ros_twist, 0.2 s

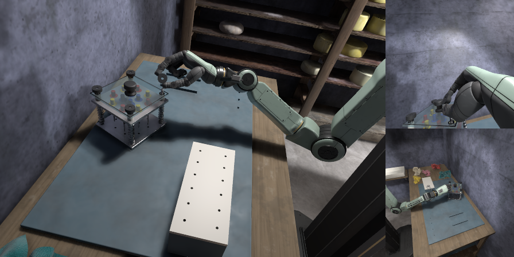R 705 -12 1081, 75 54 -39, 64 -46 61, 11, tips 20 36 148, 20 79 150, 8 53 79, -14 51 71. Base. Camera 547 664 1493, 5 -75 -66, -98 -17 12

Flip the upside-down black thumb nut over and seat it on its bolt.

twist: {linear: {x: 0.003, y: -0.001, z: -0.014}, angular: {x: 0.71, y: 0.19, z: -0.04}}
gripper: {position: 0.000}
thumb: {thumb_x: 0.000, thumb_y: 0.000, thumb_z: 0.000}
index: {index_x: 0.000, index_y: 0.000, index_z: 0.000}
middle: {middle_x: 0.000, middle_y: 0.000, middle_z: 0.000}
ring: {ring_x: 0.000, ring_y: 0.000, ring_z: 0.000}
cmd_vel: {linear: {x: 0.000, y: 0.000}, angular: {z: 0.00}}
